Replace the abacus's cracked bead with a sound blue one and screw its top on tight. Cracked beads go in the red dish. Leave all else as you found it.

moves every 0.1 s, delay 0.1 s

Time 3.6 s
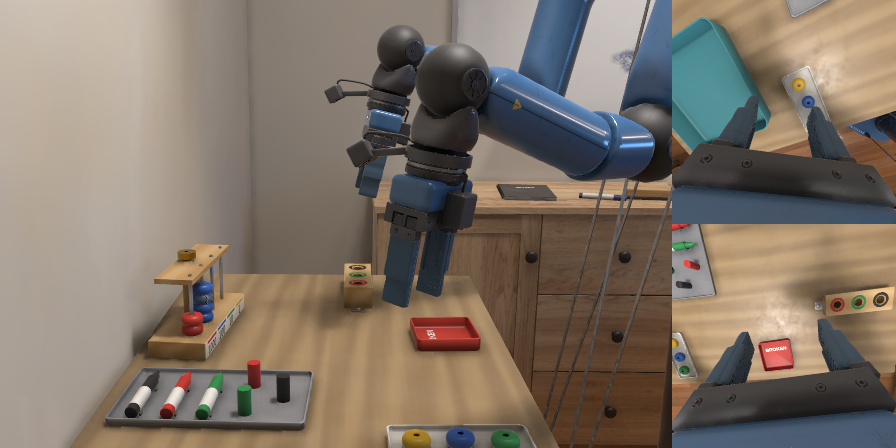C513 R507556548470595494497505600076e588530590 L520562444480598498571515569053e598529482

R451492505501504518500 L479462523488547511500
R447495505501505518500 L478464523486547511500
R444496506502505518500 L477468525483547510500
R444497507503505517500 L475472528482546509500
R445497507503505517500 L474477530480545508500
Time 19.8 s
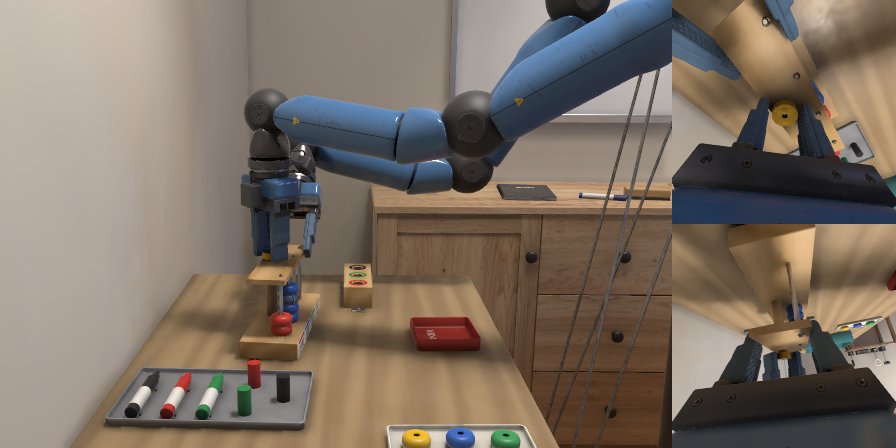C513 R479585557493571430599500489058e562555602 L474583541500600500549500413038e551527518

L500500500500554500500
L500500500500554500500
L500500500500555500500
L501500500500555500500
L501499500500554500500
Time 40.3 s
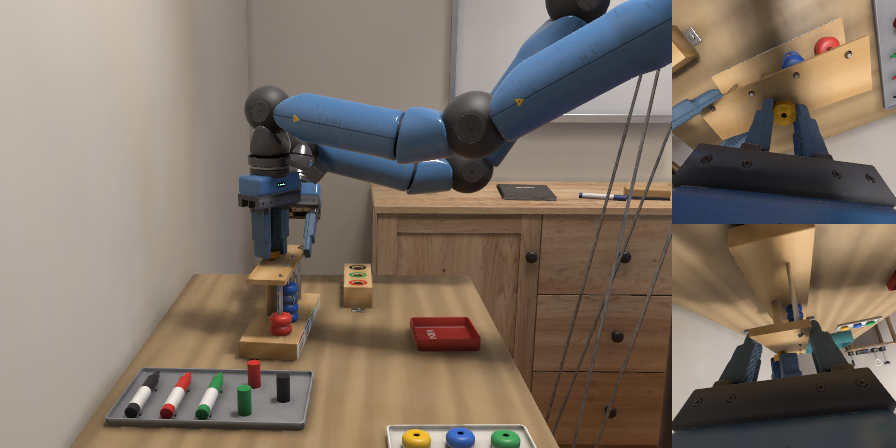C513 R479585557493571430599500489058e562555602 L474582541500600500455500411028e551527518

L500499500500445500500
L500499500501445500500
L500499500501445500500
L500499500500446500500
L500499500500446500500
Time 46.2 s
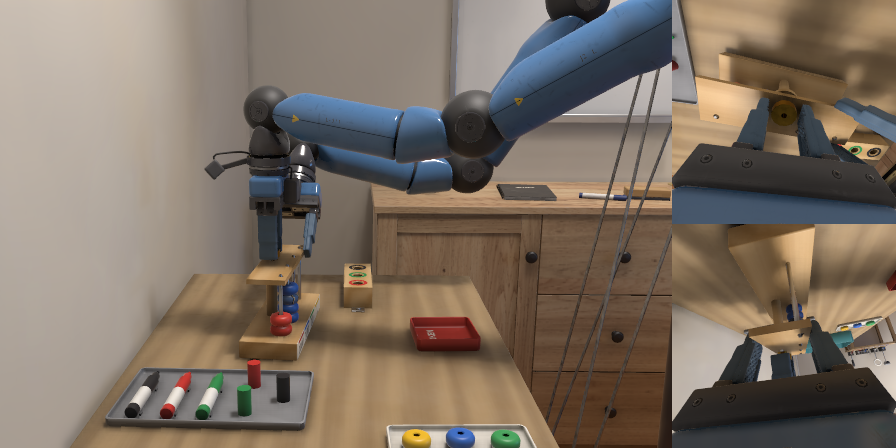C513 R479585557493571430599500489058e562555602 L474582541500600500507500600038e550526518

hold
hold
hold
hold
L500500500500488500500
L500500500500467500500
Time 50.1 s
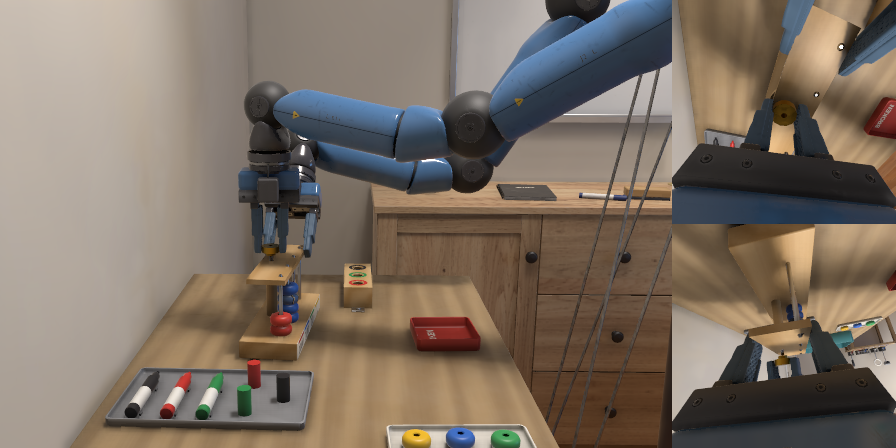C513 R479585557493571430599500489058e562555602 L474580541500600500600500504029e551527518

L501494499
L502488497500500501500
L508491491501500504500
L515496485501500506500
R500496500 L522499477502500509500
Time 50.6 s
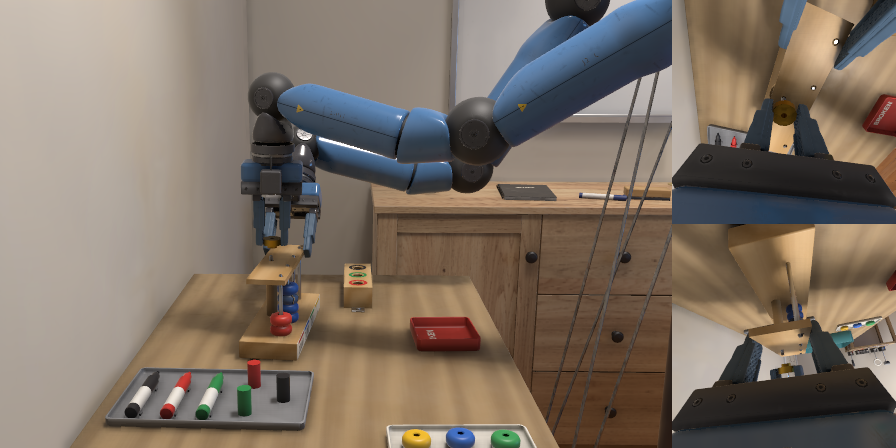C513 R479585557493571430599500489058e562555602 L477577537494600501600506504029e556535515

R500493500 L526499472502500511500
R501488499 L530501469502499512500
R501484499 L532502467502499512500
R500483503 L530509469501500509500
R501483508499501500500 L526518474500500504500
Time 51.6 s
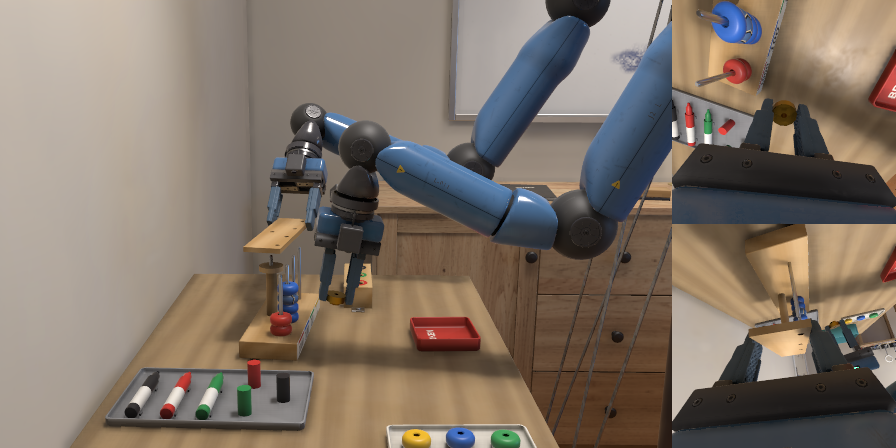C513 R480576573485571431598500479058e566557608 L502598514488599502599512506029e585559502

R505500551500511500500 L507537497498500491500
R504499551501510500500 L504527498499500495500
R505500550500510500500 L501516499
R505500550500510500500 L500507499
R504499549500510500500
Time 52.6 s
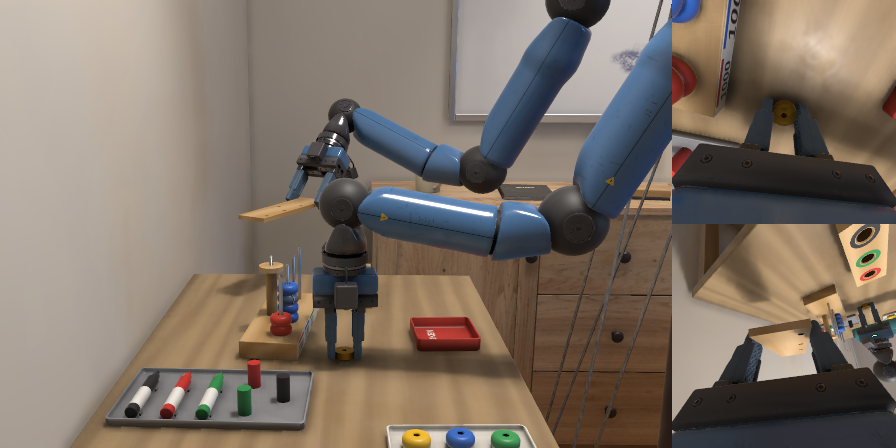C513 R483576618464571440586500449058e573558621 L504614512500600500600500506037e583558502

hold
hold
L500488500
L500476501502498500495
L498465504509490501500
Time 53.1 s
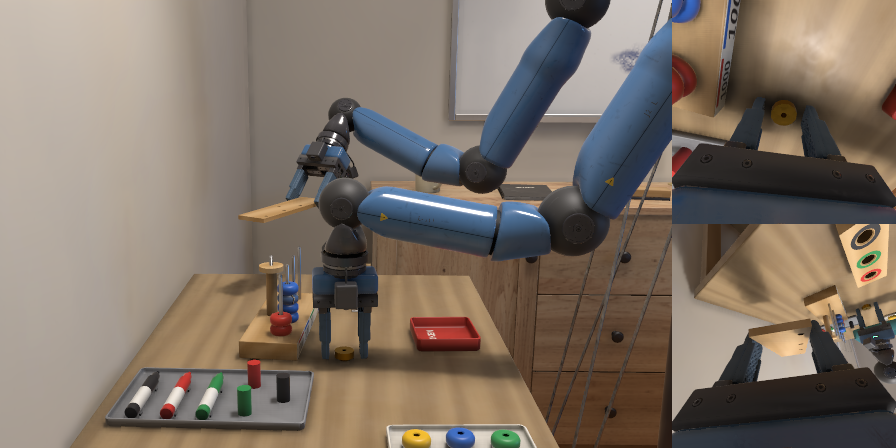C513 R483576618464571440586500449058e573558621 L504610512500600501600500507047e583558502

L496458507518482503500
L493459511523477505500
L489464513525475507500
L484471516525475510500
L480477519523475512500
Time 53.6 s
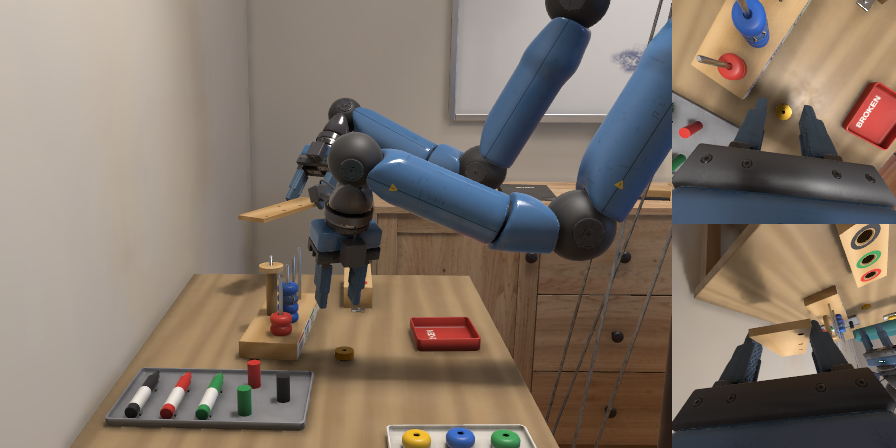C513 R483576618464571440586500449058e573558621 L498589519479590537588501548042e587560497

L475483522521476513500
L473489523518478514500
L477498519512484511500
L483505514507491507500
L490505508503496504500
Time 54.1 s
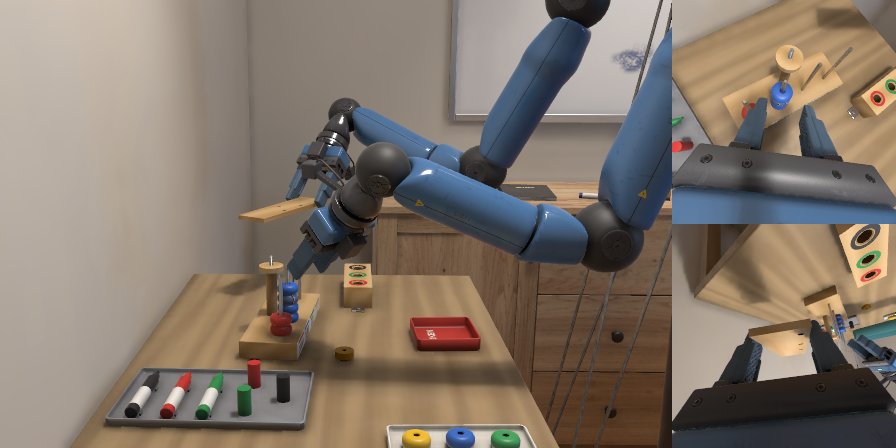C513 R483576618464571440586500449058e573558621 L486584528449572547568500574042e594563498

hold
hold
hold
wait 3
L500501500
hold
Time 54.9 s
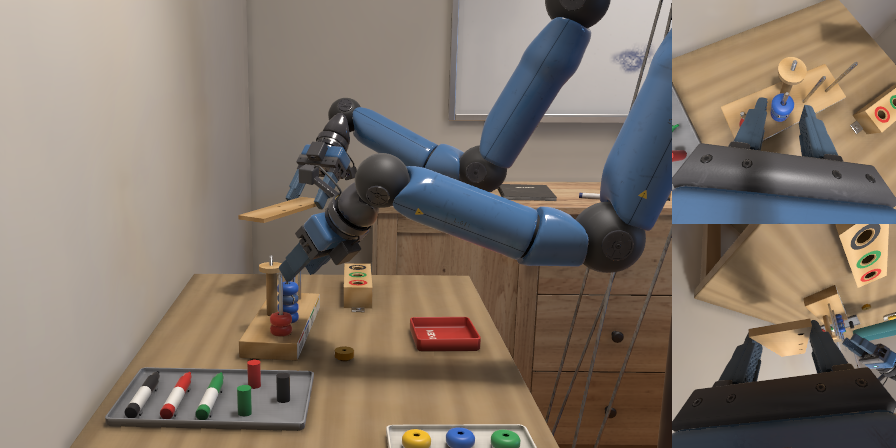C513 R483576618464571440586500449058e573558621 L485585530446570547566500575042e594563498

hold
hold
L497504503
L494508507
L492511509
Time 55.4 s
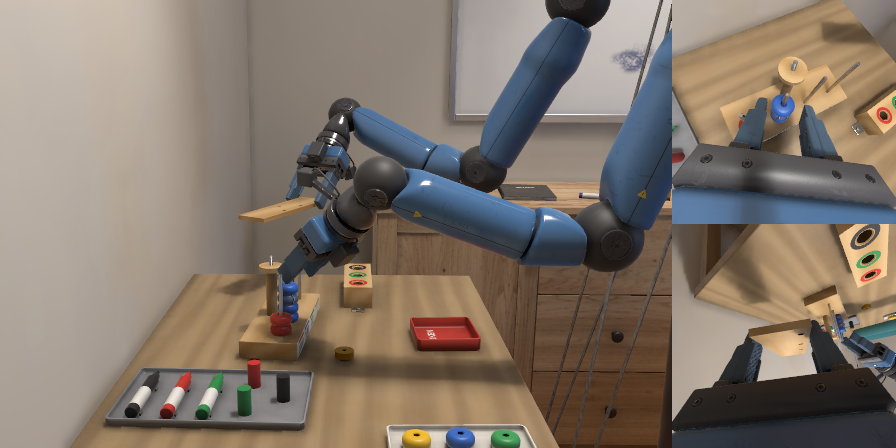C513 R483576618464571440586500449058e573558621 L484588531446570547566500575042e593563498

L491512509
L492510507
L494507505
L497503503
hold
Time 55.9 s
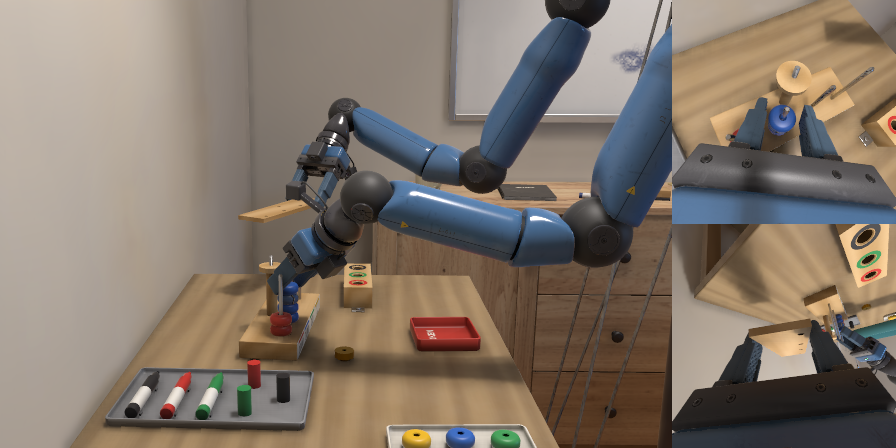C513 R483576618464571440586500449058e573558621 L480592534446570547566500575042e590562500

hold
L500500500500500500486
hold
hold
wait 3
L501498500500500500492
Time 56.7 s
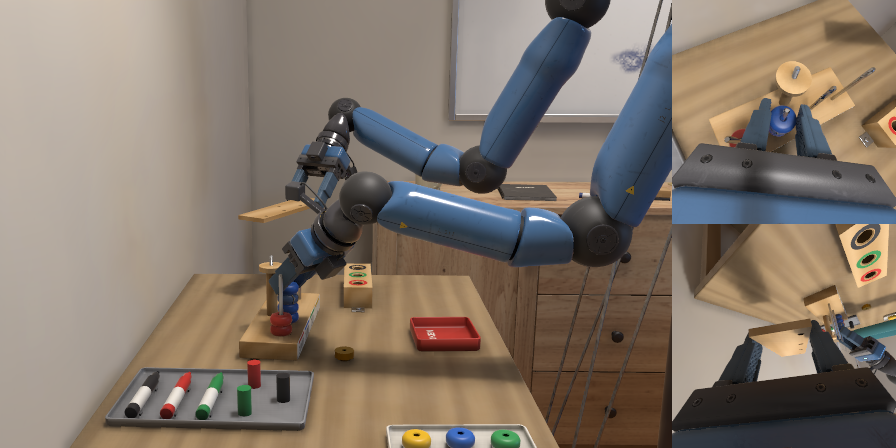C513 R483576618464571440586500449058e573558621 L480592534446570547566500575033e590562500

L501490500
L500482500
L500475500
L501471499
L502474499
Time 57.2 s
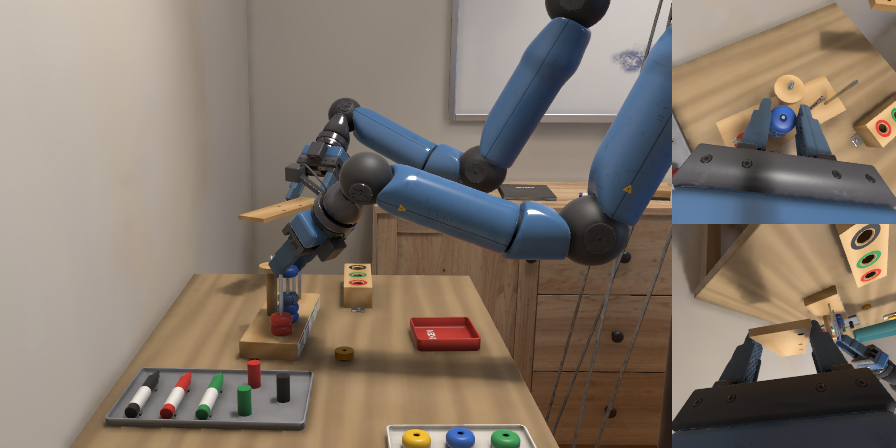C513 R483576618464571440586500449058e573558621 L480581534446570547566500575033e589561500

L504479500
L512489499
L520499497
L527512496
L531522496
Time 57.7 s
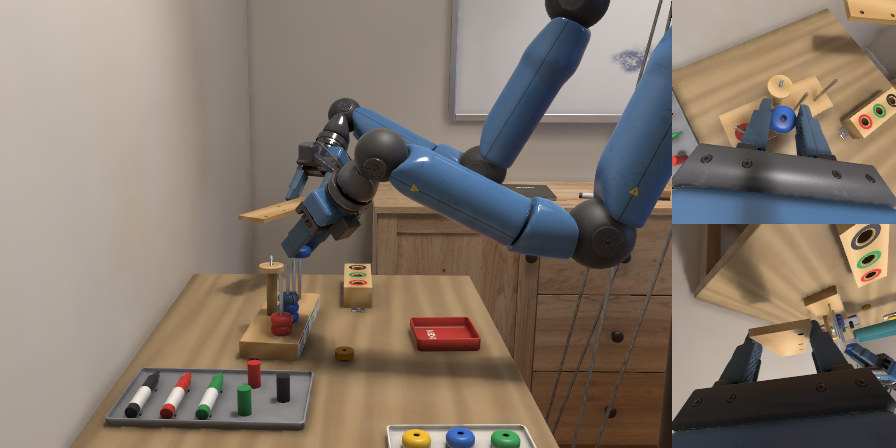C513 R483576618464571440586500449058e573558621 L488579533446570547566500575033e595563499

L529533496
L524541497
L519546498
L514546498
L509540499
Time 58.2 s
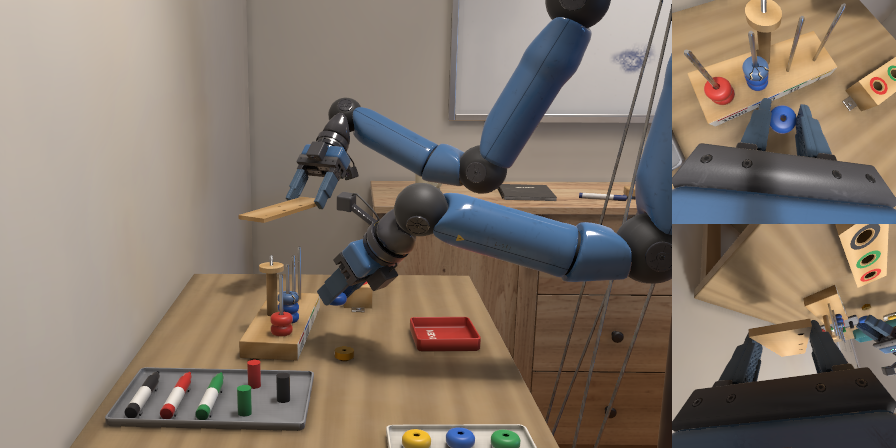C513 R483576618464571440586500449058e573558621 L500601532446570547566500575033e611567498

L505531499
L502521500
L501513500500500500510
L500506500500500500508
hold
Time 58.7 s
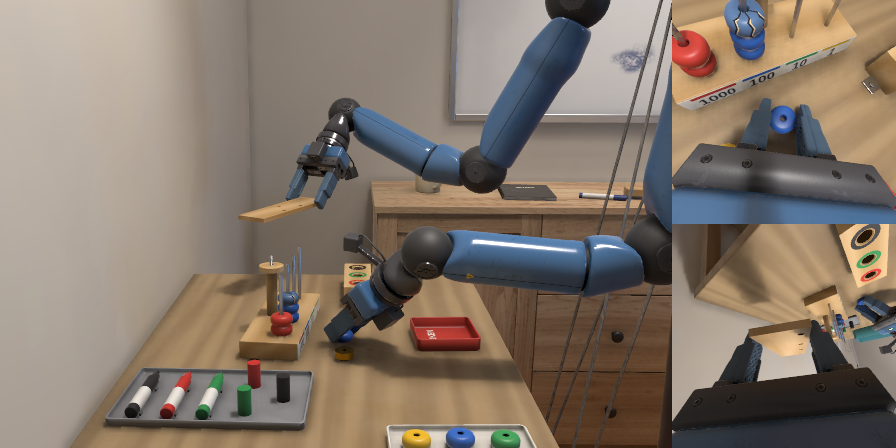C513 R483576618464571440586500449058e573558621 L502612532446570547566500575040e613567498

hold
hold
hold
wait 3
L501489499
L502478498
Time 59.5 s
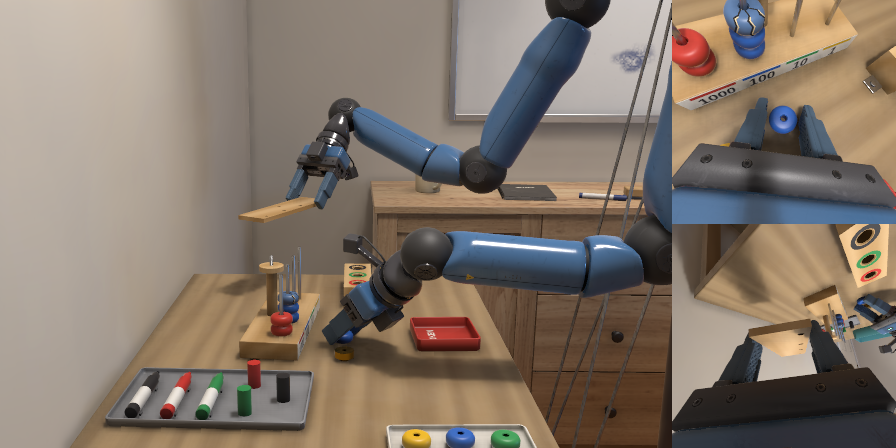C513 R483576618464571440586500449058e573558621 L501612532446570547566500575041e613567497

L498468497
L491461497
L482460496
L475464495
L473476495
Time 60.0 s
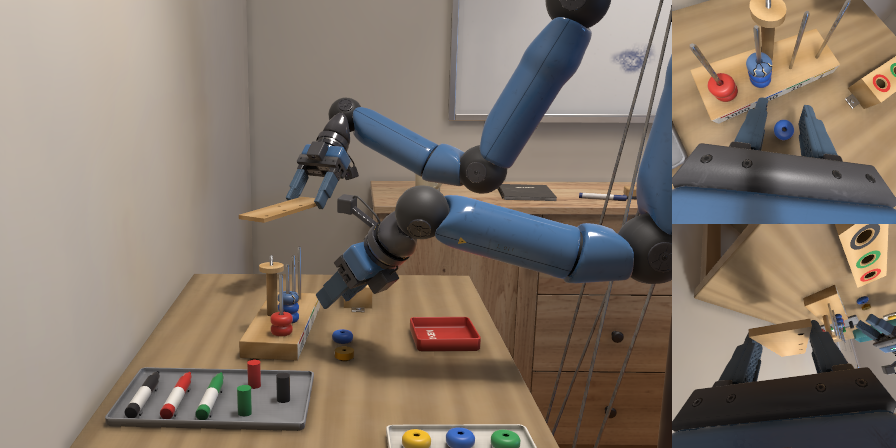C513 R483576618464571440586500449058e573558621 L496593530446570547566500575041e604566498

L475489496
L480499500
L487505503
L494505503
hold
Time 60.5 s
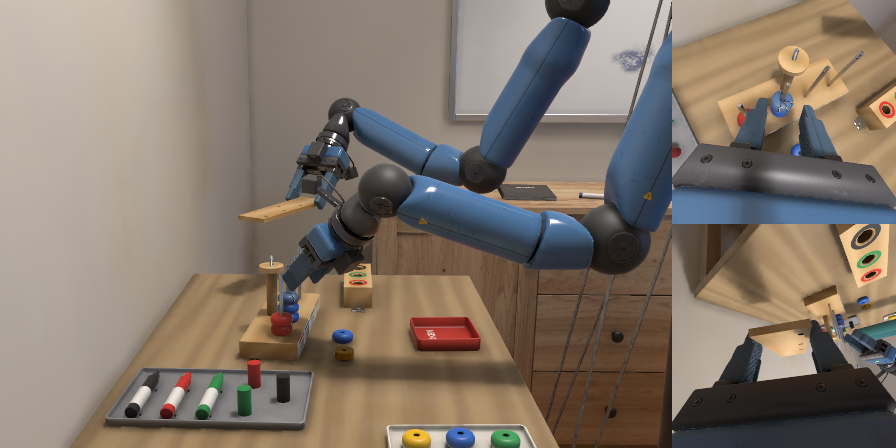C513 R483576618464571440586500449058e573558621 L485590529446570547566500575041e595563498

hold
hold
L497504503
L493508507
L491511509
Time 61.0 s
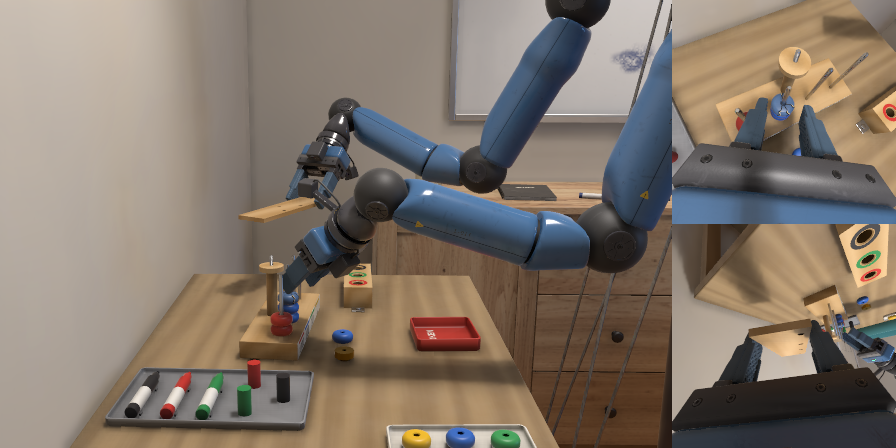C513 R483576618464571440586500449058e573558621 L484592531446570547566500575041e594563498

L491512509500499500500
L492510507
L494508505
L497504503
hold
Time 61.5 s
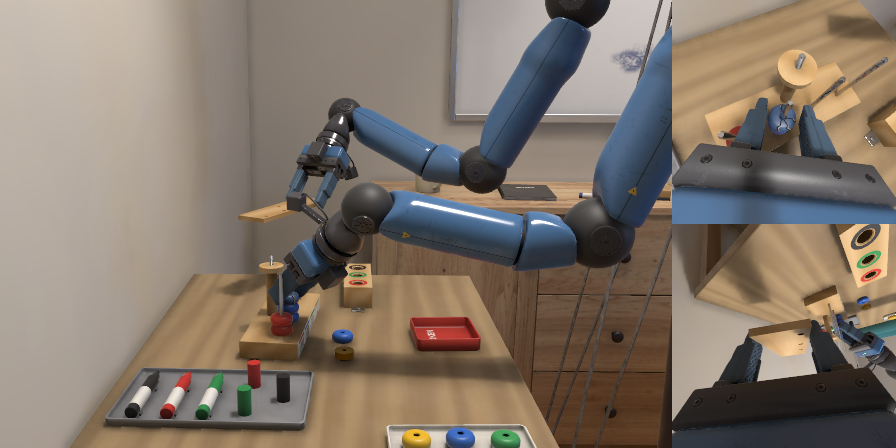C513 R483576618464571440586500449058e573558621 L480597534446570547566500576041e591562500

hold
L501500500500500500487
hold
hold
hold
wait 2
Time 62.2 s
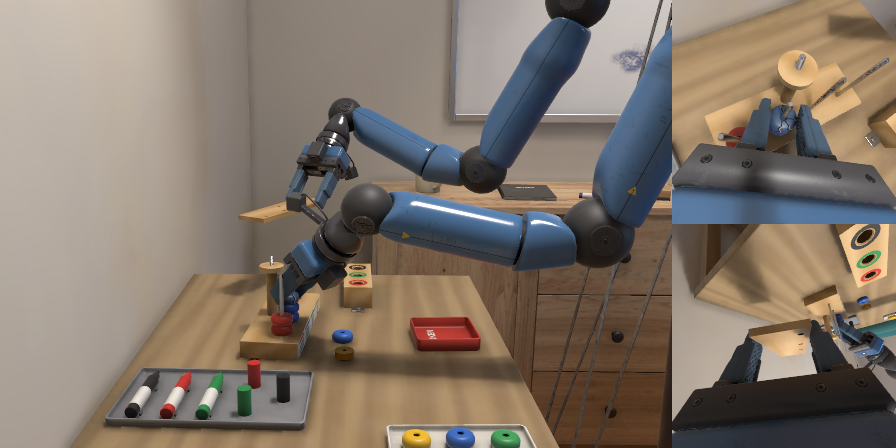C513 R483576618464571440586500449058e573558621 L480597534446570547565500576033e591562500

L500498500500500500492
L500489500
L500479500
L500471500
L500468500
L501468500
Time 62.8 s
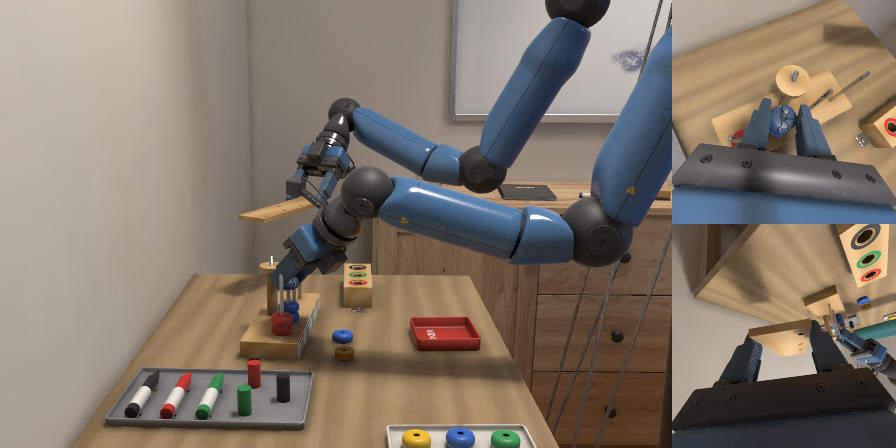C513 R483576618464571440586500449058e573558621 L480587534446570547565500576033e589561500

L503472500
L510482500
L520491499500501500500
L536497499500502500500
L548499499500502500500
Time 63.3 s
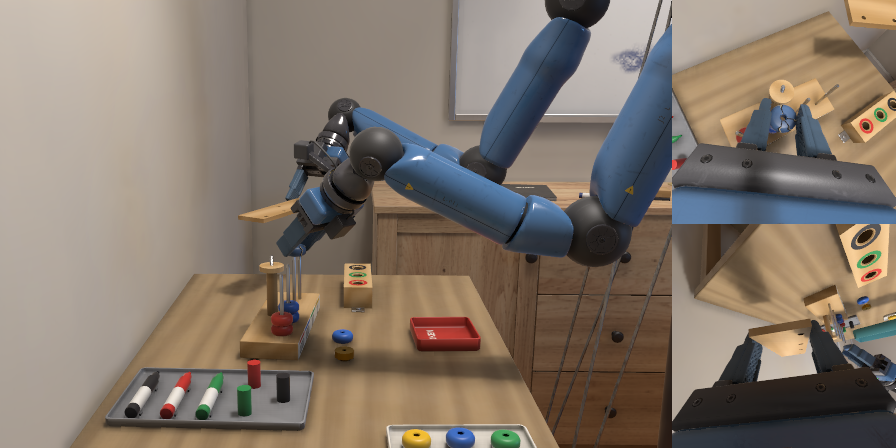C513 R483576618464571440586500449058e573558621 L486576534446570547566500575033e595563499

L554501499501502500500
L555503499501502500500
L554509499500503500500
L552515499500503500500
L550523499500503500500
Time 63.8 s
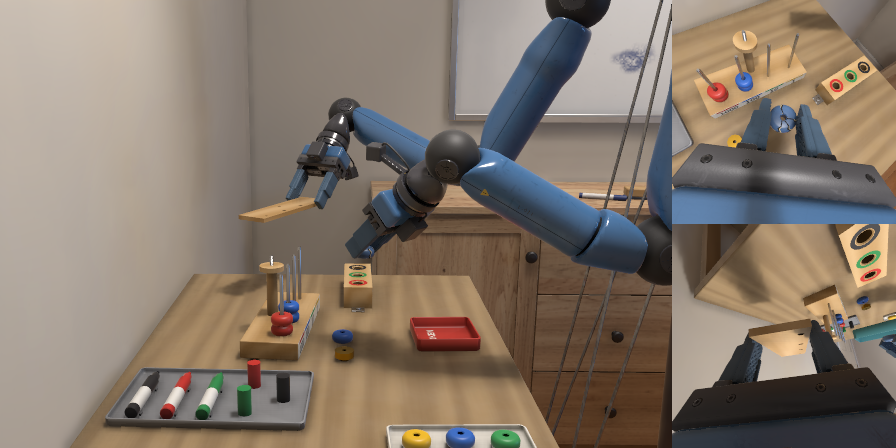C513 R483576618464571440586500449058e573558621 L518580534448569550569500572033e623568497

L547529499
L543534499500502500500
L537536499500502499500
L528531500500502499500
L519522500
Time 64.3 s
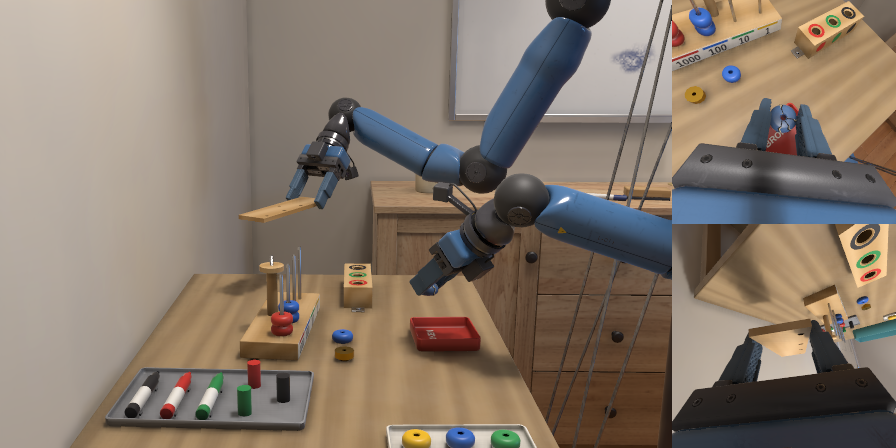C513 R483576618464571440586500449058e573558621 L540598534450570552572500569033e648565493

L509512499
hold
L500500500
hold
L500500500
L501506500
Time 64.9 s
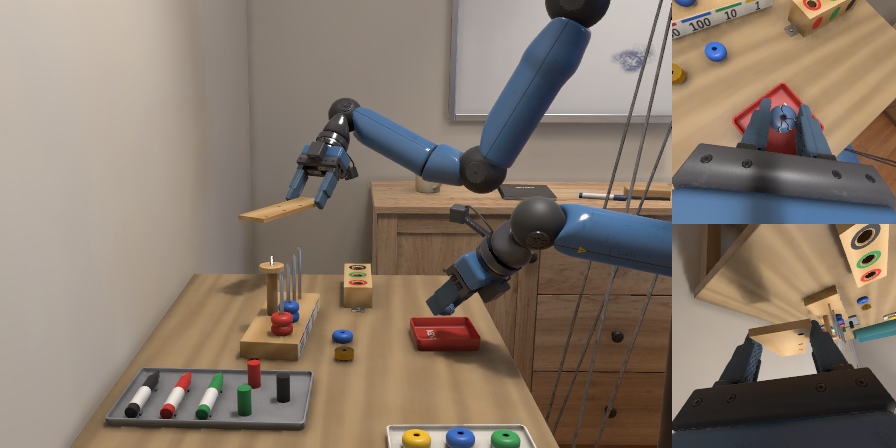C513 R483576618464571440586500449058e573558621 L542601534451570552572500569033e651564493

L501513499
L502519499
L501521499
L501517500
L500510500500500500510
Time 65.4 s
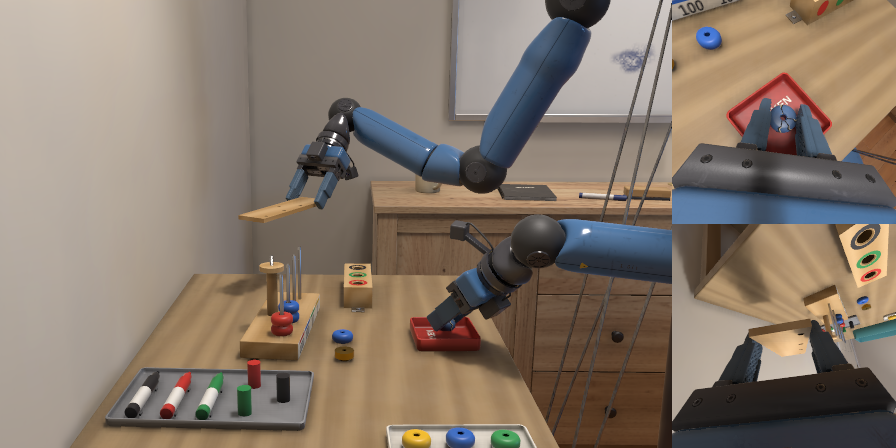C513 R483576618464571440586500449058e573558621 L543609534451570552572500569033e651564493

L500504500500500500508
hold
hold
hold
L501500500
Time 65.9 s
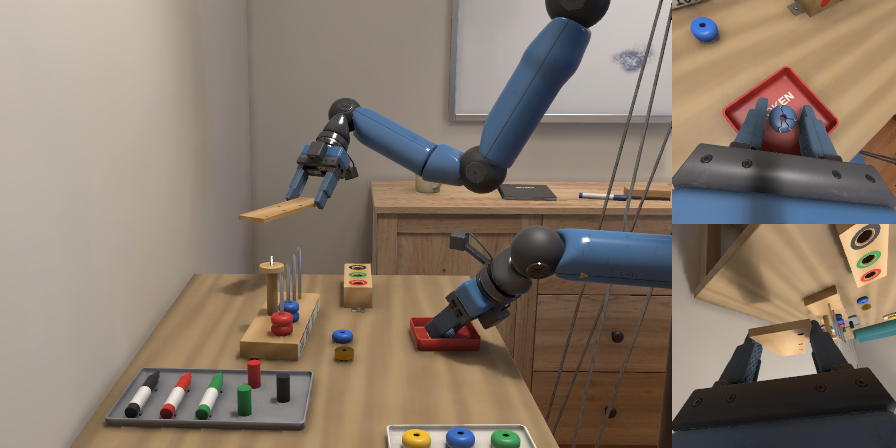C513 R483576618464571440586500449058e573558621 L543611534451570552572500569041e651564493

hold
hold
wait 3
L501489498
L502478495
L501470488
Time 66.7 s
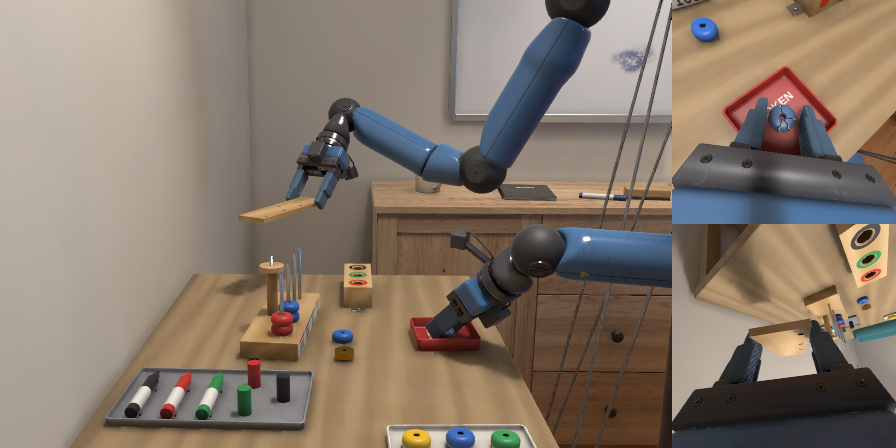C513 R483576618464571440586500449058e573558621 L543608533451570552572500569041e652563494

L500464480500499500500
L499461472499498500500
L498460467499498500500
L497462462499497500500
L497467458499497500500
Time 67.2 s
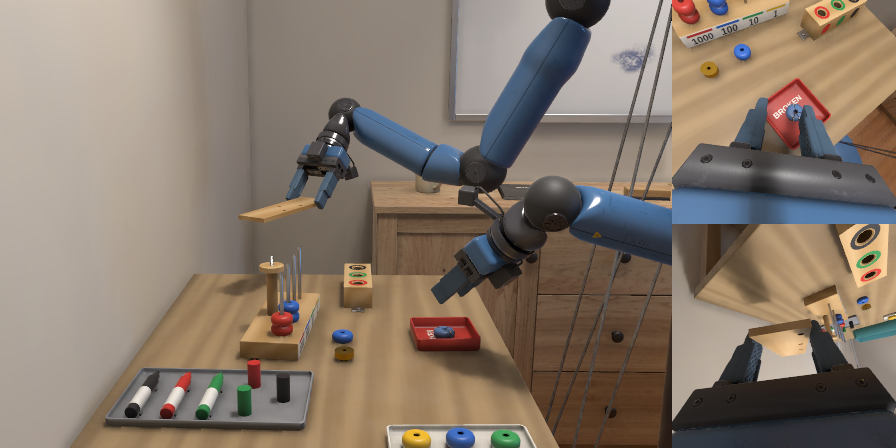C513 R483576618464571440586500449058e573558621 L543587519449570550570501571041e650564501

L497473454499498501500
L497479450499498502500
L497487447498497502500
L496494446497497503500
L496501446498497503500
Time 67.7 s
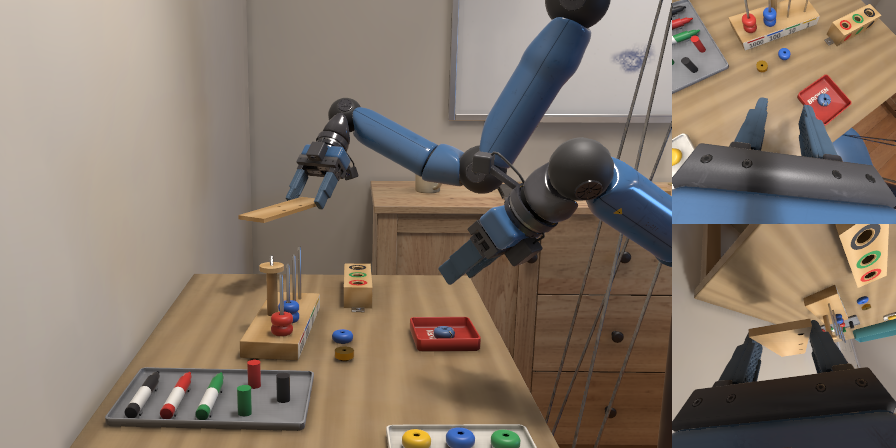C513 R483576618464571440586500449058e573558621 L542576492444570545566504575041e635567505

L496507446498497502500
L496515447
L497523450499498499500
L498530454500497497500
L498535457500497496500
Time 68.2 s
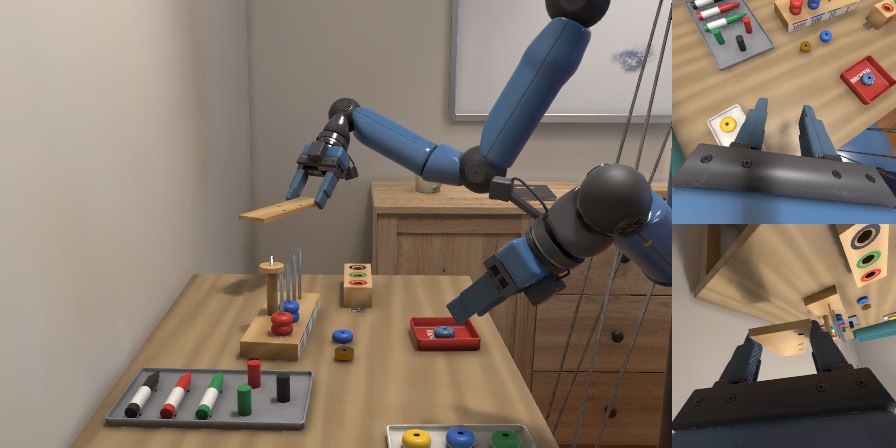C513 R483576618464571440586500449058e573558621 L541583464441570542563507577041e624568496

L499538462500497495500
L499539467500497495500
L499533474500497496500
L500523482501498497500
L500511491
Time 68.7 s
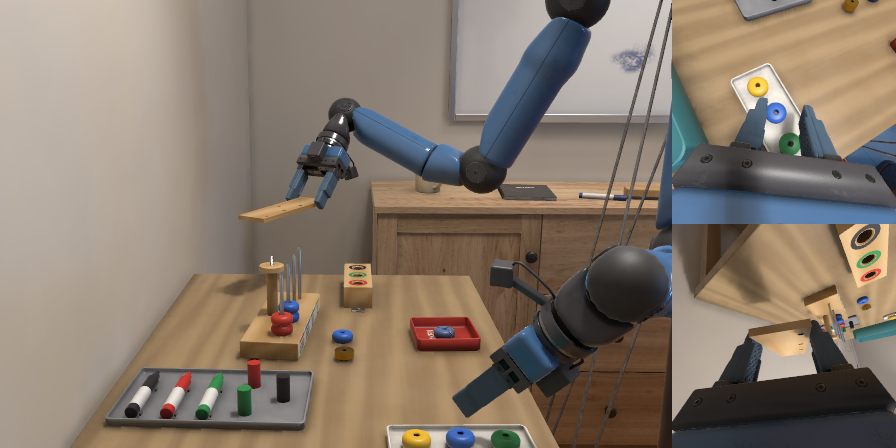C513 R483576618464571440586500449058e573558621 L541603446445573541559500580041e618567488

hold
hold
hold
hold
L497505502
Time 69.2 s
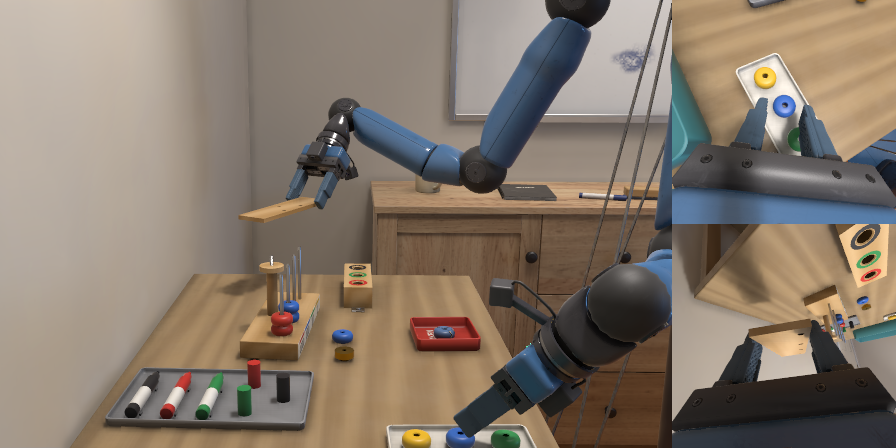C513 R483576618464571440586500449058e573558621 L541604445445574540559500581041e617567487

L494510505
L493513507
L492512507
L493510506
L495508504
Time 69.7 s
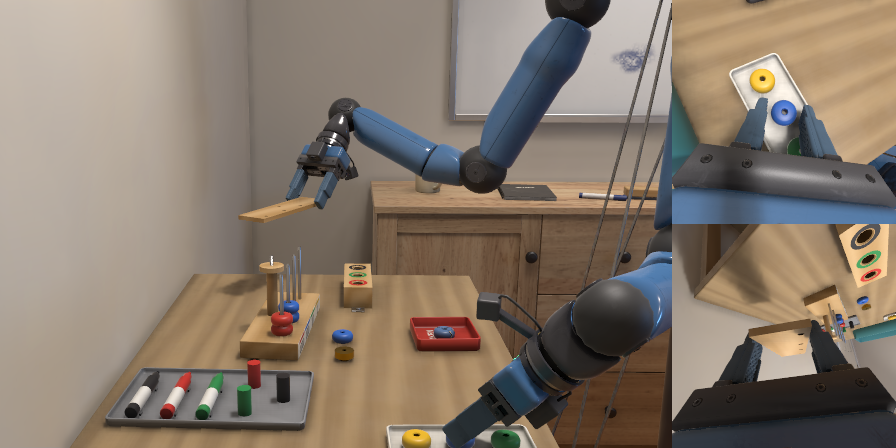C513 R483576618464571440586500449058e573558621 L537610448446574540559500581041e617567488

L497504503
L499501501
hold
L501500500500500500487
hold
hold
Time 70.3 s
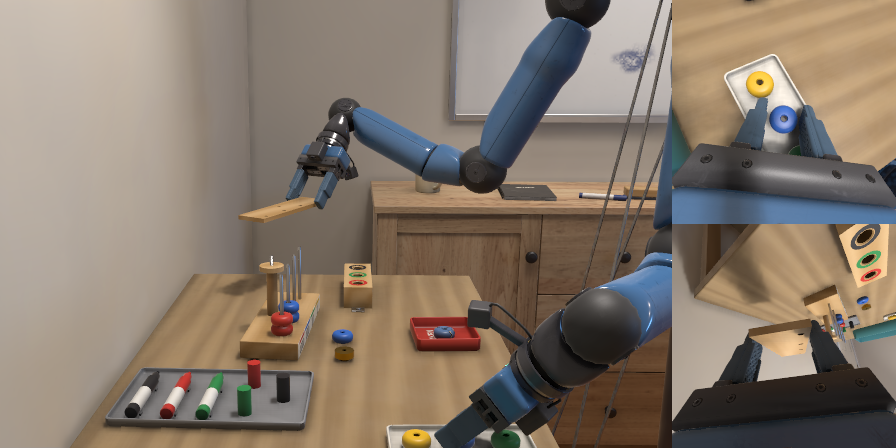C513 R483576618464571440586500449058e573558621 L536611449446574540559500581041e617567488

L500499499
hold
hold
L500498500
L500490501500500500492
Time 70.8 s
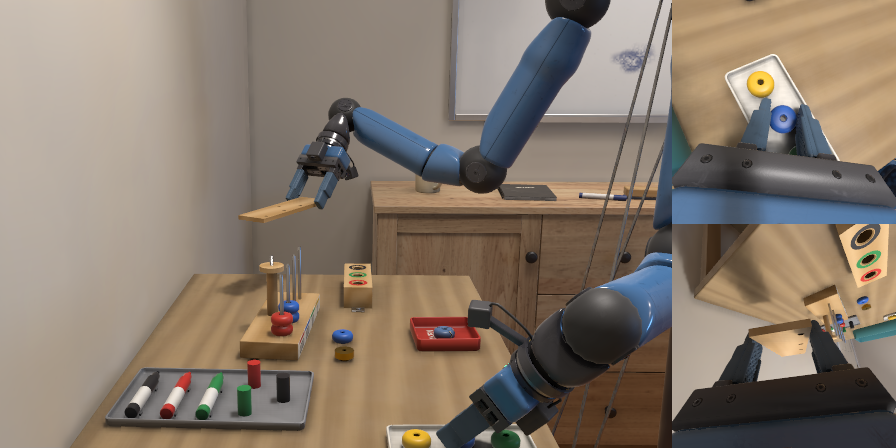C513 R483576618464571440586500449058e573558621 L536611449446574540559500581033e617567488

L498480503
L494472510
L489467518500501500500
L485463525
L483461528500501500500
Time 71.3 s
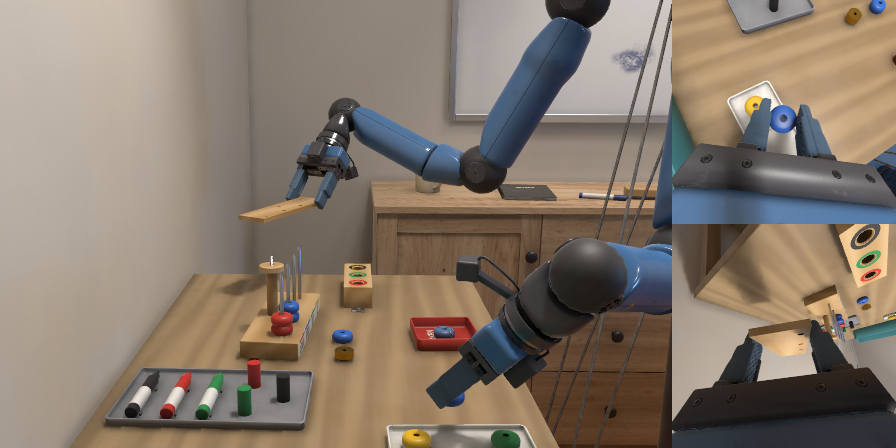C513 R483576618464571440586500449058e573558621 L530593457446574540560500580033e617567489

L480463532500502500500
L478467535
L476472538501501501500
L474478541501501501500
L473485543501502500500
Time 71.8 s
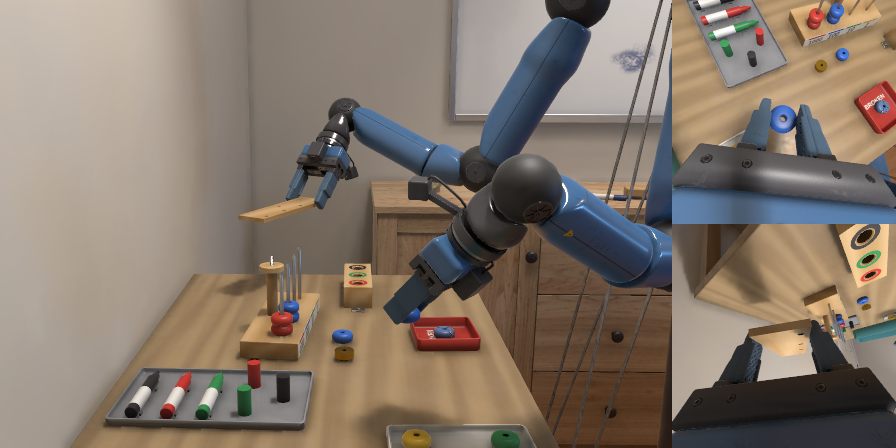C513 R483576618464571440586500449058e573558621 L519579476447574541561500579033e612567490

L472491544
L471496545500501501500
L471499545500501501500
L472500545
L472500545500501500500
